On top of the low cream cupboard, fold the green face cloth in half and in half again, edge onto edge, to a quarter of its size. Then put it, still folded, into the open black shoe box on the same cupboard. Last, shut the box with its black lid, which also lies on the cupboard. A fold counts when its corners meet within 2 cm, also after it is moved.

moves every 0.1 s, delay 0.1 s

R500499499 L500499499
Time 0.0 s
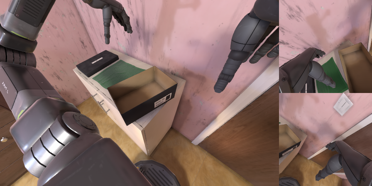C549 R542535292500600500569500573096t515488623i521606624m504606625r487607622l472604602e587497225 L476537360500600500431500427096t515512623i521394624m504394625r487393622l472396602e398531318

L498502500
L496506502500499500500r500501500
L491514506500498500500t500499500r500505500l500503502
L485522510500497500500t500488503i500506502m500504501r500506500l500504502
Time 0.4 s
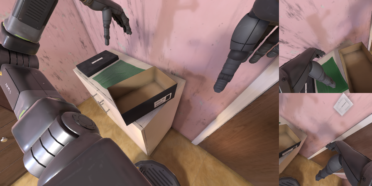C549 R541535292500600500569500573096t515488623i521606624m504606625r487607622l472604602e587497225 L474540361501600500432500426096t515512623i521394624m504394625r487395622l472396602e398536320

L480530513500496500500t500498501i500502501m500503500r500502500l500501501
L478536516500495501500t500495501i500505501m500505500r500505500l500503502e525580523
L476540517500494501500t500497500i500508500m500509500r500505500l500506503e518568508
L473541517500494501500t500495500i500509500m500511500e504551492
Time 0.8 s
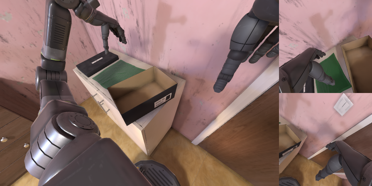C549 R541535292500600500569500573096t515488623i521606624m504606625r487607622l472604602e587497225 L465554368501600500437501422089t515505625i521402627m504400626r488401622l472401605e406565327

R501499497 L471540517500494501500t500491500m500511500r500508500l501508503e495540483
L471540517500494501500t500491500i500507499m500504500r500506500l501503501e490532479
L472540518501494501500t500490500i500509500m500505500r500510500l500506502e491529478
L473541518501494501500t500491500i500509500m500505500r500505500l500508501e496530480
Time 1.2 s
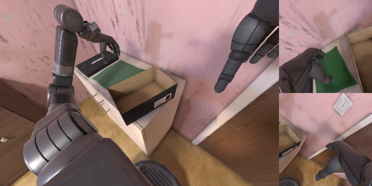C549 R542535292500600500569500573096t515488623i521606624m504606625r487607622l472604602e587497225 L454571375501600500444500417069t515495625i521413626m504409626r488409622l473408608e403580320

L474539518501494501500t500491500i500509500m500511500r500509500l500509501
L475540516500495501500t500492500i500504500m500511500r500505500l500506500
L478538515500496501500t500498500i500504500m500505500r500505500l500505500
L481537513500496500500t500498500i500504500m500505500r500505500l500504500
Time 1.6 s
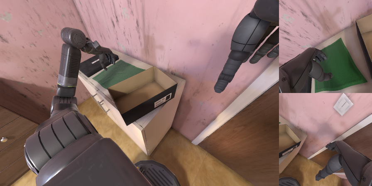C549 R542535292500600500569500573096t515488623i521606624m504606625r487607622l472604602e587497225 L444587382500600500450500413050t515486625i521420626m504421626r488417622l472418609e404591313

L484536511t500497500r500505500
L488535508t500493499i500504499m500503499r500505500
L491532506t501482496i500509498m500506498l500501500
L494527504t500498500i500501500m500501500r500501500
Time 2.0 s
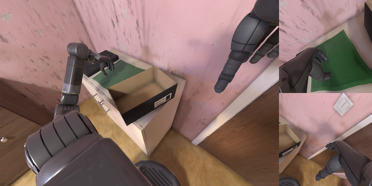C549 R542535292500600500569500573096t515488623i521606624m504606625r487607622l472604602e587497225 L438602387500600500452500412038t515478624i521426625m504425625r488423622l473421609e405598307

L496520503t500504501i500497501m500499501
L497514502i500495501m500497501
L498507501t500505500
hold
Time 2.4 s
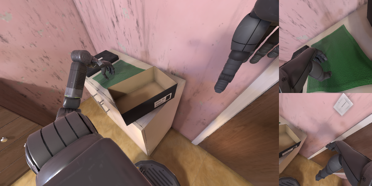C549 R542535292500600500569500573096t515488623i521606624m504606625r487607622l472604602e587497225 L437609388500600500452500412043t515482625i521424626m504424625r488423622l472421609e405601305

hold
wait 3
L501498499
L501497498
hold
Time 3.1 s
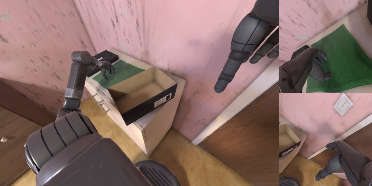C549 R542535292500600500569500573096t515488623i521606624m504606625r487607622l472604602e587497225 L437609388500600500452500412044t515483624i521424626m504424625r488423622l472421609e405601305

hold
hold
L501502499
L501507499
L500513499
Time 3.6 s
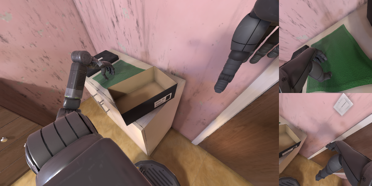C549 R542535292500600500569500573096t515488623i521606624m504606625r487607622l472604602e587497225 L437609388500600500452500412044t515483624i521424626m504424625r488423622l472421609e405601304

L500515500
L500514499
L500510499
L497505497
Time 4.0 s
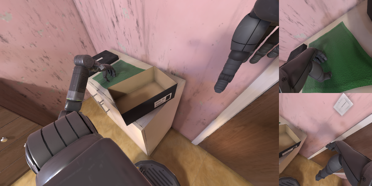C549 R542535292500600500569500573096t515488623i521606624m504606625r487607622l472604602e587497225 L437615388500600500452500412044t515483624i521424626m504424625r488423622l472421609e406604302

L494501494
L489499489
L484499485
L480499483
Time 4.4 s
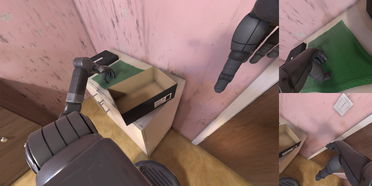C549 R542535292500600500569500573096t515488623i521606624m504606625r487607622l472604602e587497225 L433616385500600500452500412044t515483624i521424626m504423625r488423622l472421609e405605298

L480499483
L481499483
L482499484
L485497487
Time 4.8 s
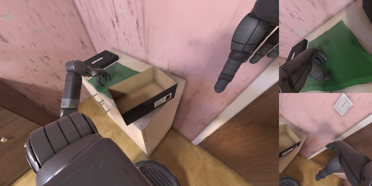C549 R542535292500600500569500573096t515488623i521606624m504606625r487607622l472604602e587497225 L425616378500600500452500412044t515483624i521424626m504423625r488423622l472421609e403607292

L490496490501500500500
L494491493504500498500
L495487493507501497500
L493486491510502494500
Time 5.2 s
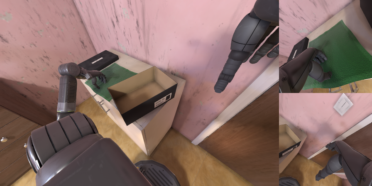C549 R542535292500600500569500573096t515488623i521606624m504606625r487607622l472604602e587497225 L421614375502600504452504412044t515483624i521424625m504423625r488423622l472421609e403609288

L491488487512503492500
L488493484515503491500
L487496483516503490500
L486499482516503490500
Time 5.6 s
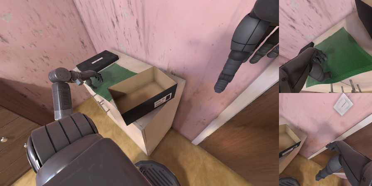C549 R542535292500600500569500573096t515488623i521606624m504606625r487607622l472604602e587497225 L417610370513597521450525417044t515483624i521424626m504423625r488423622l472421609e408616279

L486500483517503490500
L486501483517503490500
L487501483516503489500
L488504484516503489500
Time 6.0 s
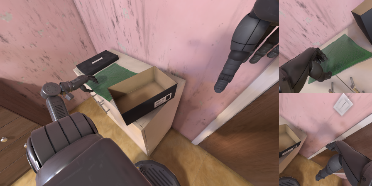C548 R542535292500600500569500573096t515488623i521606624m504606625r487607622l472604602e587497225 L412610365528586542453551428044t515483624i521424625m504423625r488423622l472421609e416622271

L490507487516503489500
L492512490516503489500
L494515492515502489500
L495516493515502489500
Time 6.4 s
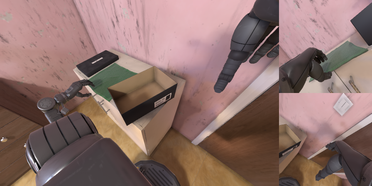C548 R542535292500600500569500573096t515488623i521606624m504606625r487607622l472604602e587497225 L408613360542569559460572444044t515483624i521424625m504423625r488423622l472421609e425627269

L496516493516503488500
L496516493515503489500
L496515493514502490500
L498511495511501493500
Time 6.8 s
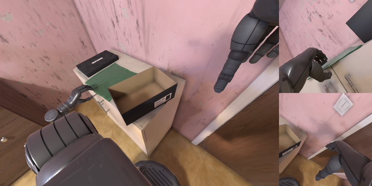C548 R542535292500600500569500573096t515488623i521606624m504606625r487607622l472604602e587497225 L407619358554547570471588462044t515483624i521424626m504423625r488423622l472421609e431629271

L499507497507501495500
L500502499503501498500
L500500499
hold
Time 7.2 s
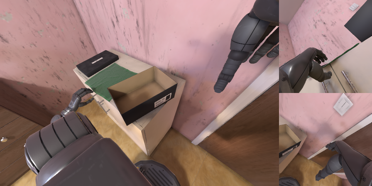C548 R542535292500600500569500573096t515488623i521606624m504606625r487607622l472604602e587497225 L406622357557537573477593471044t515483624i521424625m504423625r488423622l472421609e432629273

hold
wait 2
L501500500
hold
hold
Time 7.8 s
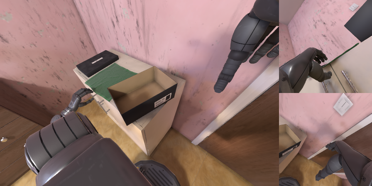C548 R542535292500600500569500573096t515488623i521606624m504606625r487607622l472604602e587497225 L406622357557538573477593471044t515483624i521424625m504423625r488423622l472421609e431629273

hold
L503497502498501502500i500499500l500499500
L505495505495502504500t500502500i500498500m500498500r500498500l500498500
L509493508491502507500
L511491510488503510500t500503500i500498500m500498500r500498500l500498500
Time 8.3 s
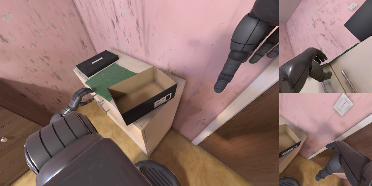C548 R542535292500600500569500573096t515488623i521606624m504606625r487607622l472604602e587497225 L407621358557543570473590467046t515484624i521423625m504423625r488422622l472420609e430629273

L514492512487503511500r500498500
L515493514487502512500m500499500r500499500
L515497515488501511500
L514500514489501510500
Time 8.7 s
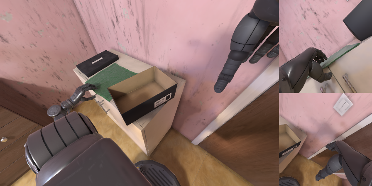C548 R542535292500600500569500573096t515488623i521606624m504606625r487607622l472604602e587497225 L412620363551563558458578453050t515486624i521421625m504421625r488420622l472419609e425627272

L510504509493500506500
L505505504497500503500
L501504499
L498502497
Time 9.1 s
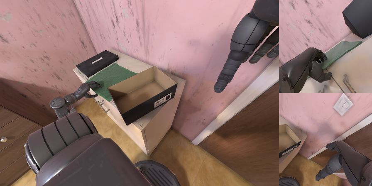C549 R542535292500600500569500573096t515488623i521606624m504606625r487607622l472604602e587497225 L415622366546572552452570446050t515486624i521421625m504421625r488420622l472419609e424626273

L496500494
L494499492
L494497492501500499500
L495496494502500498500t500497500i500503500m500503500r500503500l500503500
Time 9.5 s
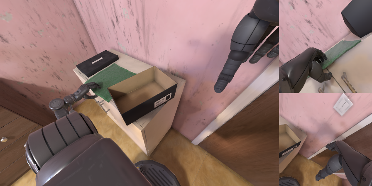C549 R542535292500600500569500573096t515488623i521606624m504606625r487607622l472604602e587497225 L413622364546572552452570447050t515486624i521421626m504420625r488420622l472419609e423626271

L497493496505500496500t500495500m500501500r500506500l500506500
L498491497508500493500t501485498i500507499m500504499
L499494498511500490500t500496500i500504500m500504500
L498498498512500489500t500496500i500503500m500503500r500504500l500504500
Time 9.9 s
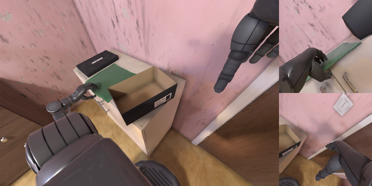C548 R542535292500600500569500573096t515488623i521606624m504606625r487607622l472604602e587497225 L412620363551564558458577453038t516477623i521426625m504423625r488426622l472424609e425627272

L498502497513500488500t501487497i500509498m500506499r500505500l500505500
L498502497513500489500t500498501i500504500m500504500
L499502498511500491500i500503500m500505500
L500500499508500494500t499505501i500497501m500499500r500503500l500503500
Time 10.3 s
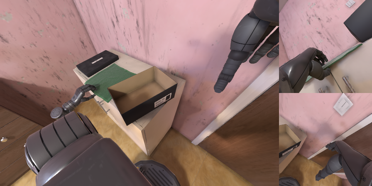C549 R542535292500600500569500573096t515488623i521606624m504606625r487607622l472604602e587497225 L411620362560543567471590468025t516471623i521432625m504429625r488430622l472429609e430628275

Lt500492498i500504499m500502499r500504500l500504500
L501499499501500499500t500498500i500500501m500501500r500502500l500501500
Lt500493499i500504500m500503500r500503500l500502500
Lt501489497i500505499m500504500l500502500
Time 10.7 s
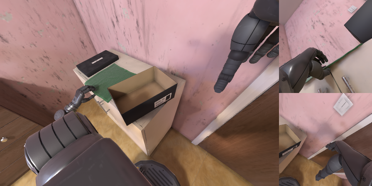C549 R542535292500600500569500573096t515488623i521606624m504606625r487607622l472604602e587497225 L411620362561537570475593472023t515470623i521433625m504431625r488434622l472432609e431629276

Lt500505501i500499500m500501501r500497500l500498500
hold
hold
Lm500499500
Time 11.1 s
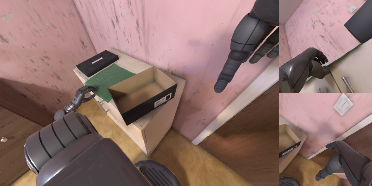C549 R542535292500600500569500573096t515488623i521606624m504606625r487607622l472604602e587497225 L411620362561537569475593472025t515472624i521432625m504432626r488432622l472430609e431629276

hold
hold
L501498500t500499500i500502500m500501500r500505500l500504500
L501497501t500491498i500504499m500503499r500507500l500506500
L501496502t500497500i500502500m500503500r500502500l500502500
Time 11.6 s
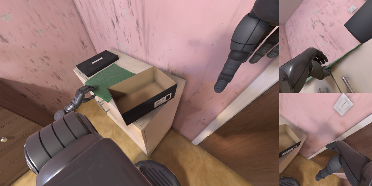C548 R542535292500600500569500573096t515488623i521606624m504606625r487607622l472604602e587497225 L411620362561538569475593472025t515473624i521433625m504433625r488435622l472433609e431629276

Lt500496500i500505500m500505500r500503500l501503500
Lt500499501r500502500
Lt500497500i500502500m500501500r500504500l500504500
Lt501485496i500507498m500504499r500505500l500505500
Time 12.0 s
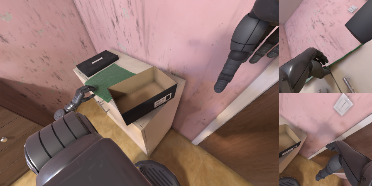C549 R542535292500600500569500573096t515488623i521606624m504606625r487607622l472604602e587497225 L411619362561538569475593472016t515468624i521438625m504437625r488438622l473436609e431629276

Lt500498500i500502500m500502500r500502500l500501500
Lt500498500i500504500m500505500r500505500l500505500
Lt499502502m500504500r500505500l500505500
Lt500499501i500504500m500505500r500505500
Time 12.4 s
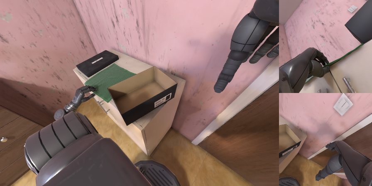C549 R542535292500600500569500573096t515488623i521606624m504606625r487607622l472604602e587497225 L411619362561538569475593472007t515464624i521442625m504441625r488443622l472441609e431629276

Lt500497500i500504500m500505500r500506500l500505500
Lt500495500i500504500m500505500r500505500l500505500
Lt500495500i500504500m500505500r500506500l500505500
Lt500495500i500505500m500505500r500505500l500505500
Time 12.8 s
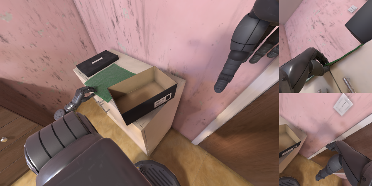C549 R542535292500600500569500573096t515488623i521606624m504606625r487607622l472604602e587497225 L411619362561538569475593472001t515461625i521445626m504446626r488450622l472447609e431629276

Lt500493500i500506500m500506500
Lt500495499i500507498m500506499
Lt500492497m500503498l501501500
Lt502475490i498514494m501508495
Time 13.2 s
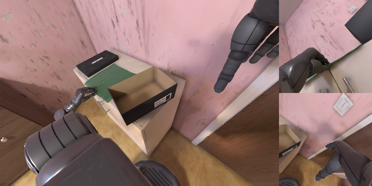C549 R542535292500600500569500573096t515488623i521606624m504606625r487607622l472604602e587497225 L411619362561538569475593472000t515462626i522447626m504449627r487453622l472451609e431629276

Lt504460481i497521491m501511494
Lt506454474i497526488m501514493
hold
hold
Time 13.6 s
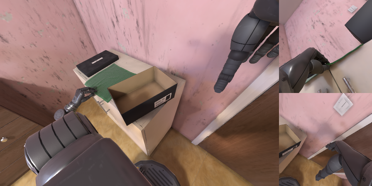C549 R542535292500600500569500573096t515488623i521606624m504606625r487607622l472604602e587497225 L411619362561538569475593472000t516459625i522446627m505450626r487453622l473451609e431629276

Li496526487
L501496500
L502492501498500501500
L504486503496501503500
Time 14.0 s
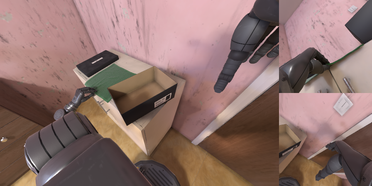C549 R542535292500600500569500573096t515488623i521606624m504606625r487607622l472604602e587497225 L411618363561538569475592471000t516459625i522446627m506450626r488453622l473451609e431629276

L505480505495501505500e494498503
L507474507493501507500e491496504
L510473510490501509500
L512473513489502511500
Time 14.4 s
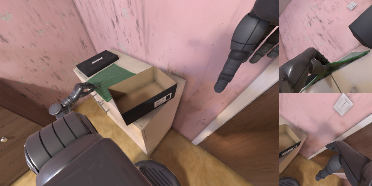C549 R542535292500600500569500573096t515488623i521606624m504606625r487607622l472604602e587497225 L414610365558551563466586463000t516459625i522446627m506450626r488453622l473451609e427627277

L514474515488502512500
L514475516488501512500
L514477515488501511500
L512480513490501510500
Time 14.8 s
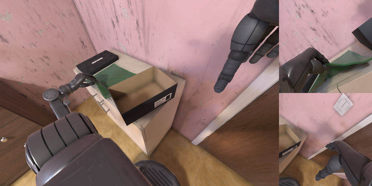C549 R542535292500600500569500573096t515488623i521606624m504606625r487607622l472604602e587497225 L419601371550570552452572450000t516459625i522446627m506450626r488453622l473451609e417622281

L509485509493501507500
L506490505496500504500
L503495502498500502500
L501498500
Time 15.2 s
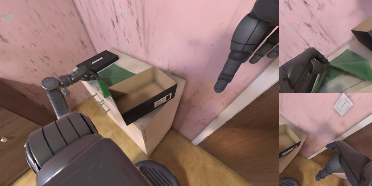C549 R542535292500600500569500573096t515488623i521606624m504606625r487607622l472604602e587497225 L421597374545577546447564445000t516459626i522446627m506450626r488453622l473451609e413618284

hold
hold
hold
hold
